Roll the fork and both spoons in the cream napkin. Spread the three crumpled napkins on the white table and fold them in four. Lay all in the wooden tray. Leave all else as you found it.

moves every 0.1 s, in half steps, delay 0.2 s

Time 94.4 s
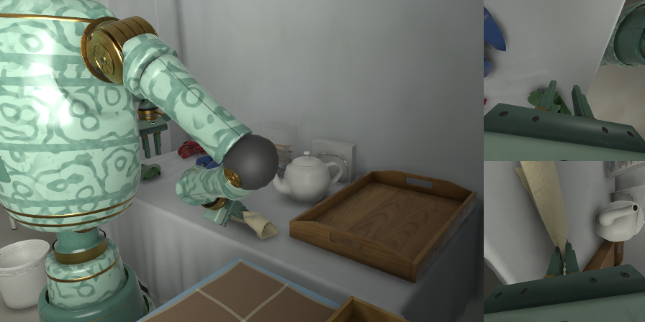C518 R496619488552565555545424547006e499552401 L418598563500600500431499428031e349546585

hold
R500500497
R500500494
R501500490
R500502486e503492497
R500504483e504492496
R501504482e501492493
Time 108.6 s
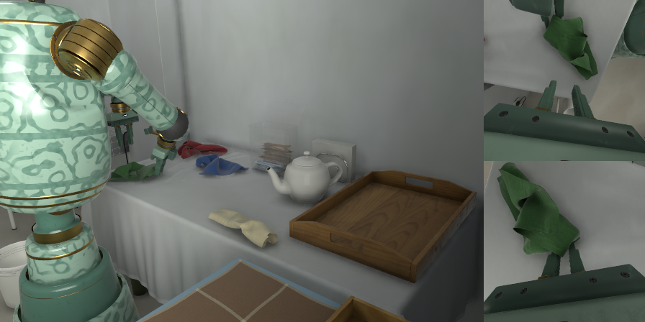C518 R414624594465590524527485595017e447559511 L383598603500600500431500428031e311541610

R499500499500500500503
hold
R500500500500500500495
hold
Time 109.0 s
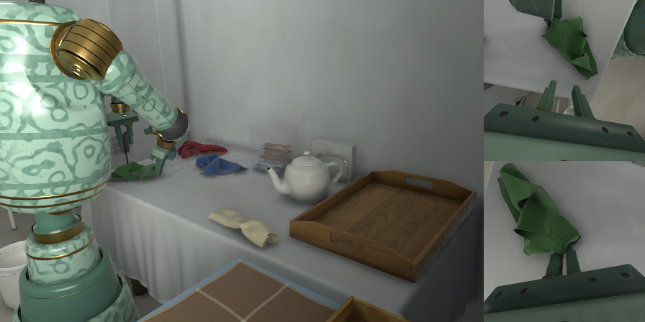C518 R414624594465590524527485595008e446559512 L383598603500600500431500428031e311541610

hold
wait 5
R500494497
R503488494501502499500
R505482491500504497500
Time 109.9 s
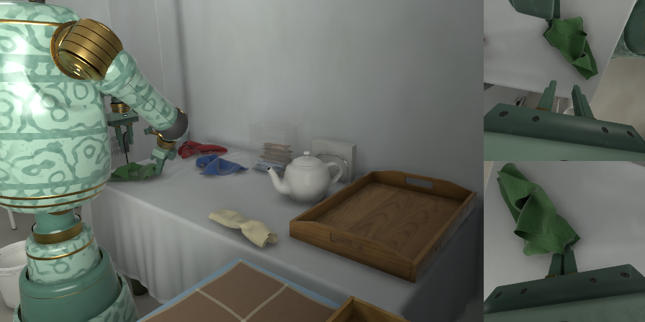C518 R414624594465590524527485595002e446559512 L383598603500600500431500428031e311541610

R507476490498506496500
R508470489500506494500
R508468486500506494500
R510468484497508494500
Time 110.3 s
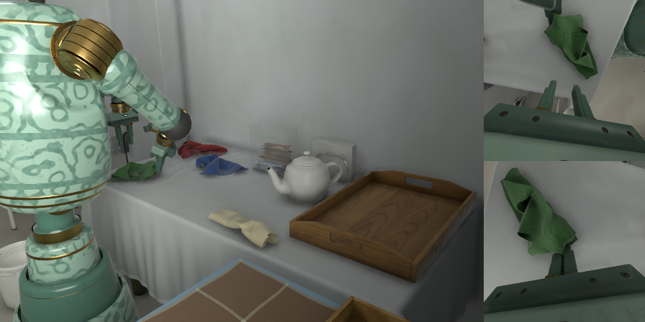C518 R415620593467591525529485594002e450559510 L383598603500600500431500428031e311541610

R512472484496508496500
R515474481497510497500
R514474477498510496500
R516476471496512496500
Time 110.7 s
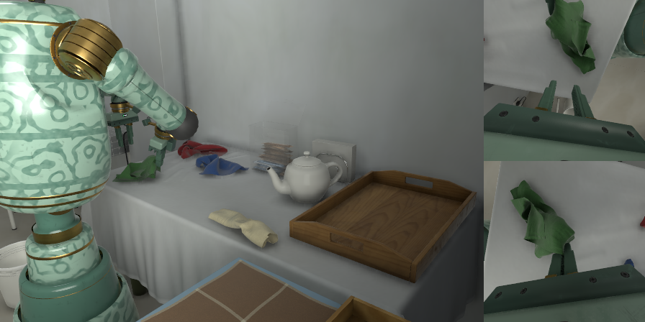C518 R417614590473593526534484593002e455558507 L383598603500600500431500428031e311541610

R520476467494514494500
R523474464494514494500
R523474461496514496500
R525476460494516497500
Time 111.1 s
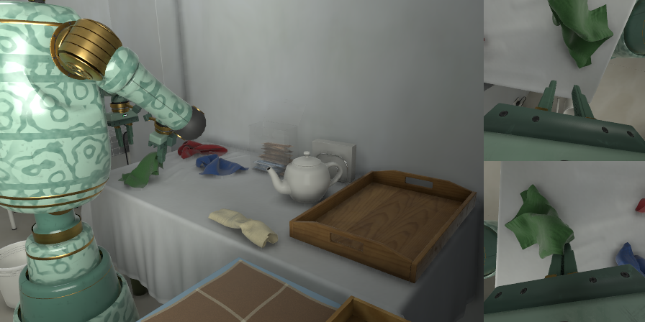C518 R421609584478594526542485590002e461557503 L383598603500600500431500428031e311541610

R522480463494514497500
R519482466496512496500
R516484471496512496500
R512488479
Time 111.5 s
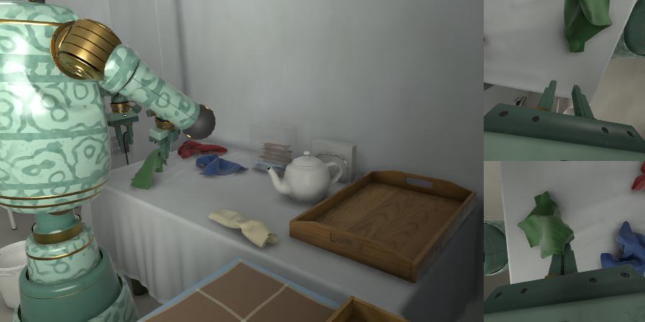C518 R426603576484595525551486585002e467555498 L383598602500600500431500428031e311541610

R508494486497504500500
R504496493
R501498499
hold
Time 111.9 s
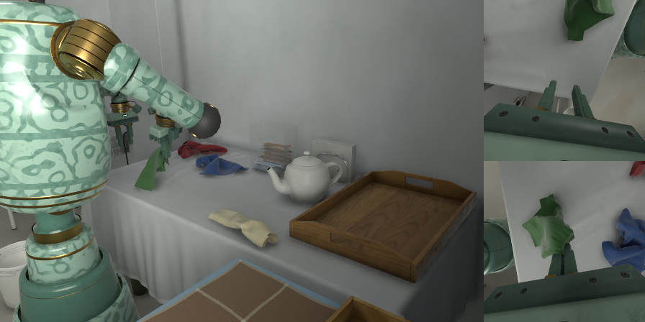C518 R429601571487596524556487582002e470554495 L383598602500600500431500428031e311541610

hold
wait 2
R503496497501502499500
R504490496
R508484491504502498500
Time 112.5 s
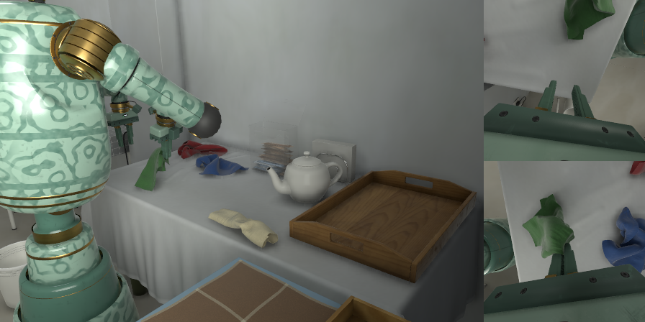C518 R429601571487596524556487582002e471554495 L383598603500600500431500428031e311541610

R511478488506504500500
R515470484507504498500
R519464483508504497500
R521460481511504497500 L503500494499500499500
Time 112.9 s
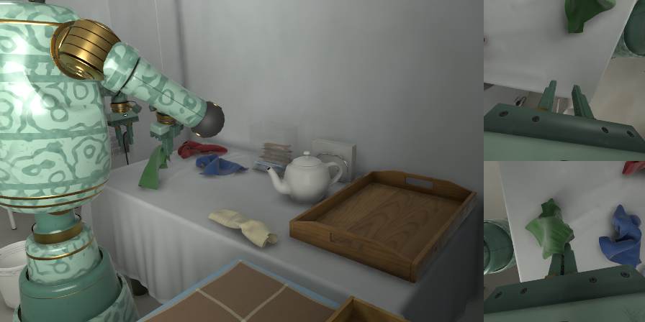C518 R431597569489596527558484580002e473553493 L383598603500600500431500428031e311541610

R524456478511506497500 L508500491496500496500
R526452475511506497500 L517500485493500493500
R529450475511506497500 L525500480488500489503
R529448475513508498500 L531502474487500485500
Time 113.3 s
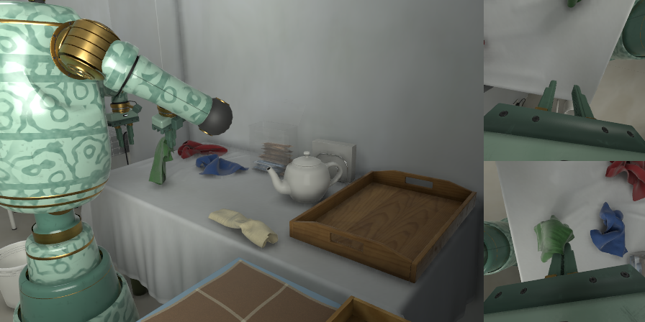C518 R436588564492593536560476576002e478550487 L385598601502600498431500428031e311541610

R529446475514508497500 L535502470484500482500
R529446472514506497500 L539502465483500481500
R529446472513506498500 L544500462480500478500
R531446474513506498500 L546502461480500478500
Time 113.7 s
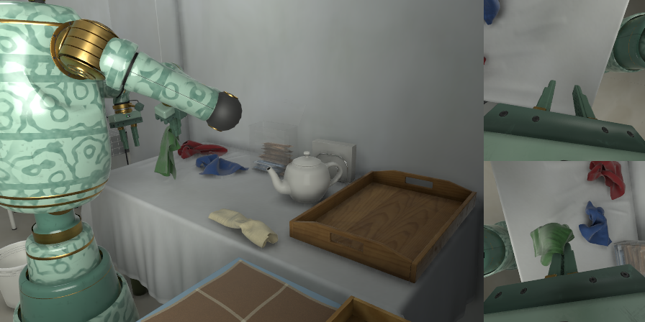C518 R442577559496589545563467570002e484546479 L391599595513598487431500428034e312544609

R529448475514506497500 L546502461478500476503
R526452475513506498500 L544504462478500476500e504534479
R525454477511506497500 L544502462480500478500
R524458481510506498500 L543502464483500478500
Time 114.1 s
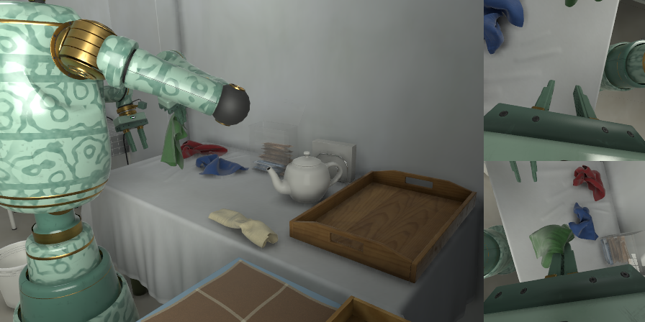C518 R448565553500584554566459563002e489540469 L401600587528592472431499428037e313549606

R519464483510504498500 L539502468484500479500
R517468485508504500500 L532502472485500483500
R515474487507502498500 L525502477487500488503
R511482491504502498500 L519502483490500490500
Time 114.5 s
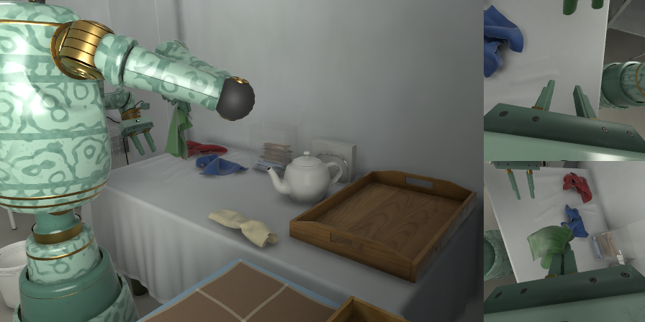C518 R453557549503580560567454558002e492536462 L410600580541582460431500428037e315555602

R506490494503502500500 L511500488496500493500
R503494497
L501500499
R500498500
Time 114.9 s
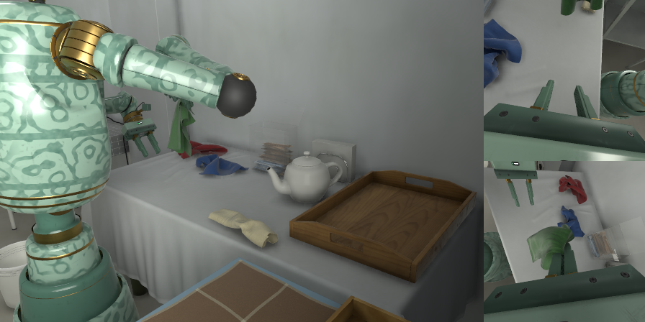C518 R455554548504578563568452555002e493533458 L414601577546577456431500428040e316559600

hold
hold
L499498499
hold
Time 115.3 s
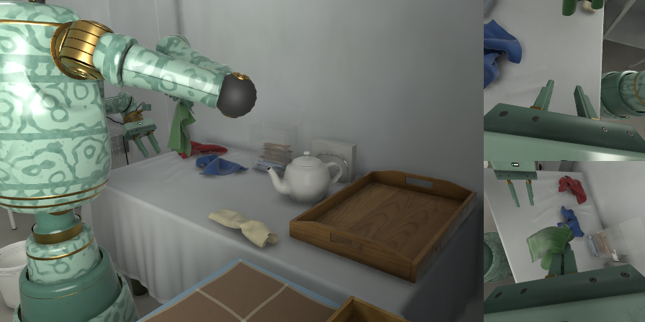C518 R455553548504578563568452555002e493533457 L414601577546577456431500428040e316559599

hold
L500496497497500497500
L501494496496500493500
L503488494493498487500
L504482493490498482500
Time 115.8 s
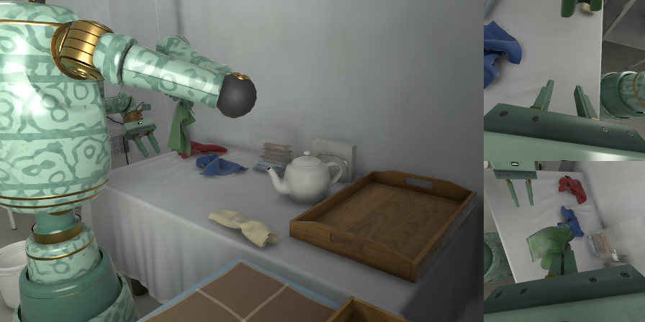C518 R455553548504578563568452555002e493533457 L414600576548576455431500428040e316559599

L505478489487498479500
L507474487485498475500
L508472486482498472500
L510470484482498469500
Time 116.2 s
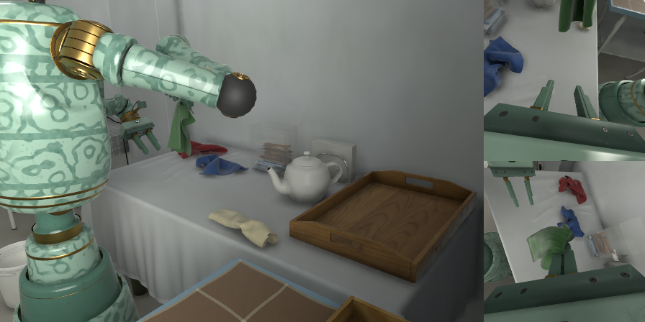C518 R455553548504578563568452555002e493533457 L415596574557565450432504427040e312560597

L510470484482498469500
L510470484482498469500
L508472486482496472500
L507474487482496472500
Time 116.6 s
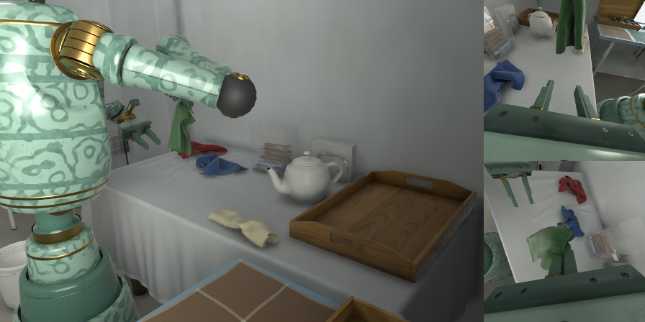C518 R455553548504578563568452555002e493533457 L417590571570544444435509425040e308563592

L505476489485498475500
L507480490488498480500
L505486491491498486500
L503492494494500492500
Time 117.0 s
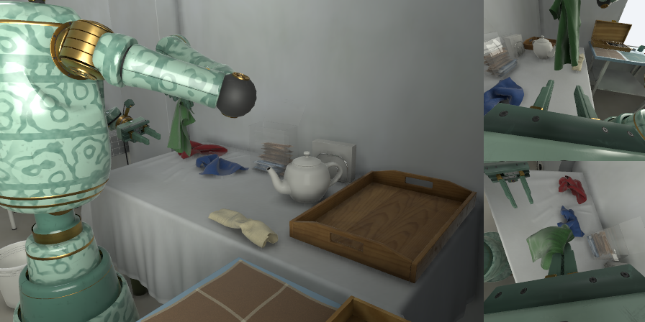C518 R455553548504578563568452555002e493533457 L419585569578523442438512422040e306568584

L500494497
L500498500499500499500
hold
hold
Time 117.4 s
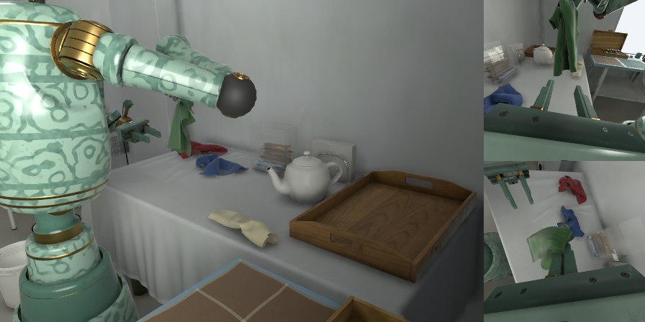C518 R455553548504578563568452555002e493533457 L419583568579517441439512422040e306570581

L503500497
L507504496
L517508494
L524510492
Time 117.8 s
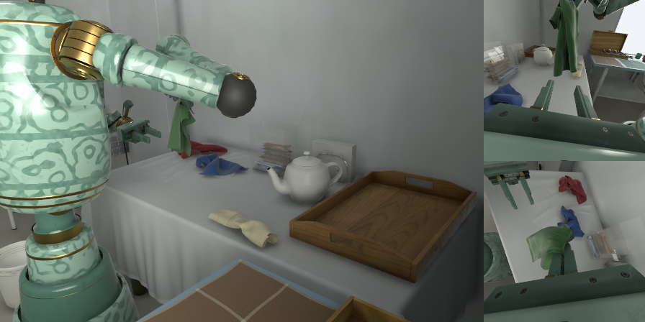C518 R455553548504578563568452555002e493533457 L420583568579516441439512421040e307571581

L529512489500500503500
L532516489
L537518488500502503500
L539520485
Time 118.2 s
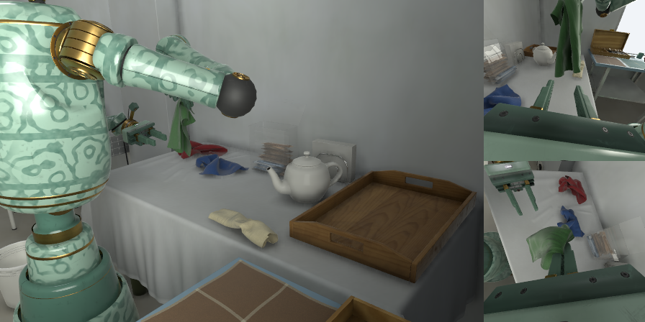C518 R455553548504578563568452555002e493533457 L425586566579517441439512422040e311573581

L538520486501500501500
L538520486502500504500
L537518488
L535516489
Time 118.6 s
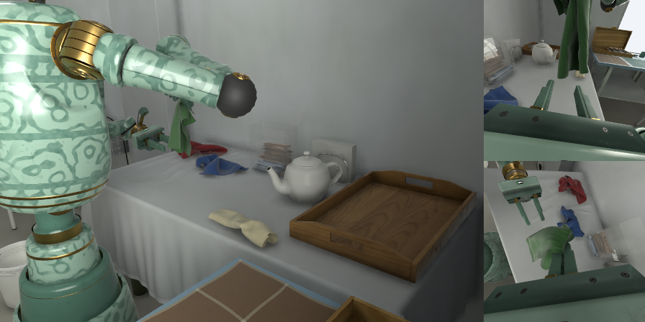C518 R455553548504578563568452555002e493533458 L434590563578518440438511422040e320575579

L531514491
L525512491501500501500
L518508493
L511506497
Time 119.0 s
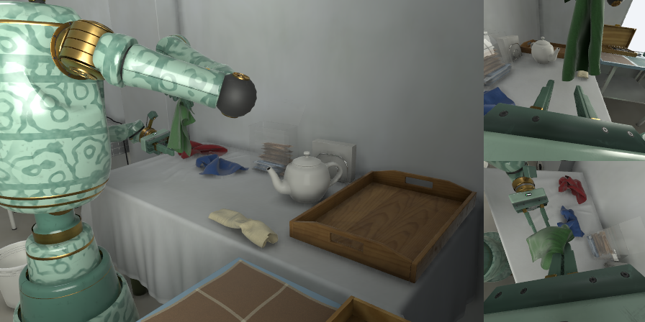C518 R455553548504578563568452555002e493533458 L441594561578519440438510423040e327577578

hold
hold
hold
hold
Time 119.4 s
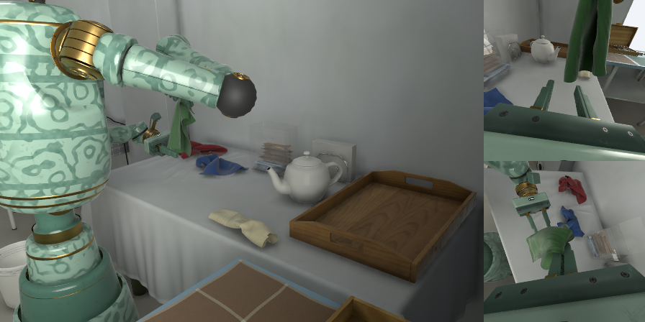C518 R455553548504578563568452555002e493533457 L443595560577520440437510423040e331577577

hold
L497498500
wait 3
L504500496496500499497
L507498493494502497500
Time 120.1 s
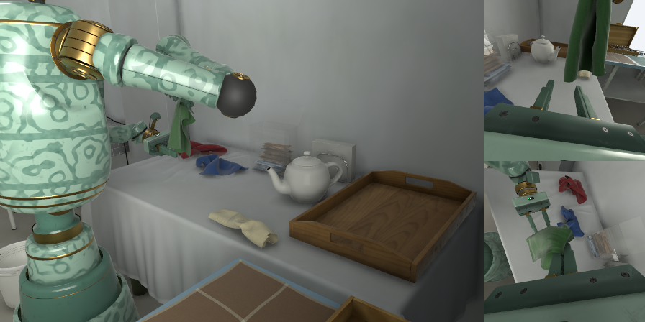C518 R455553548504578563568452555002e493533457 L443595560578520440438510423040e330577577

L511500488491502495500
L514498486489502492497
L517500483490504490500
L517498483493504493500
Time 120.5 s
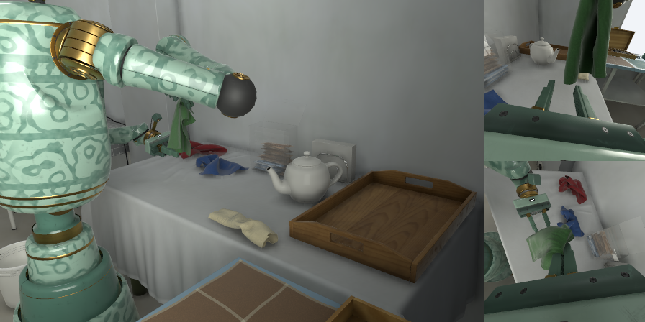C518 R455553548504578563568452555002e493533457 L444595559577516439437509423037e332578576

L518498481494502497500
L519498480
L521498478499500499500
L522498480499502499500
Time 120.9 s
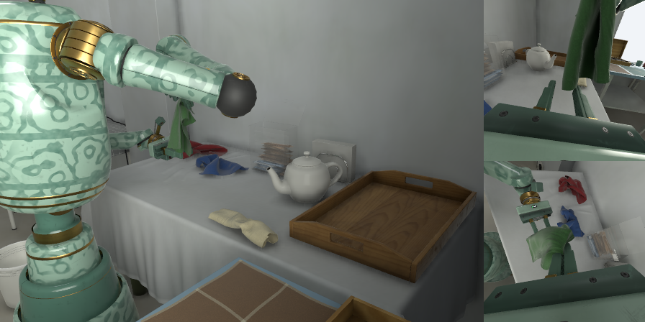C518 R455553548504578563568452555002e493533457 L448595555576508436436507424034e337579572

L518498481
L512496487499500501500
L506498494
hold
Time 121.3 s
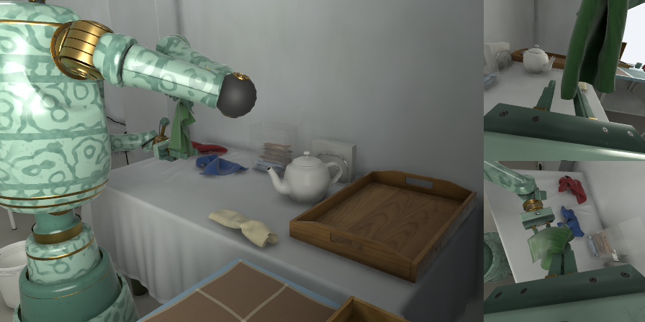C518 R455553548504578563568452555002e493533457 L453595551576507435435506424034e341580570

hold
hold
hold
hold
